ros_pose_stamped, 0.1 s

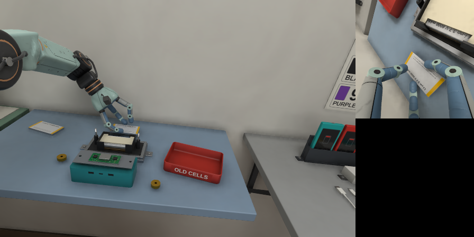R 657 -213 888, -2 -64 -76, 2 76 -65, 45, tips 0 -25 144, 31 13 146, -31 13 146. Camera -53 -348 1275, 90 -7 -44, -2 -99 12
pose: {position: {x: 0.6567, y: -0.2133, z: 0.8880}, orientation: {x: -0.012, y: -0.939, z: 0.343, w: 0.006}}
gripper: {position: 0.0454}
thumb: {thumb_x: 0.0000, thumb_y: -0.0251, thumb_z: 0.1439}
index: {index_x: 0.0308, index_y: 0.0134, index_z: 0.1465}
middle: {middle_x: -0.0307, middle_y: 0.0133, middle_z: 0.1464}

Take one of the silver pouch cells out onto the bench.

pose: {position: {x: 0.6562, y: -0.2142, z: 0.8835}, orientation: {x: -0.011, y: -0.938, z: 0.347, w: 0.008}}
gripper: {position: 0.0310}
thumb: {thumb_x: 0.0000, thumb_y: -0.0253, thumb_z: 0.1441}
index: {index_x: 0.0179, index_y: 0.0104, index_z: 0.1423}
middle: {middle_x: -0.0184, middle_y: 0.0106, middle_z: 0.1426}
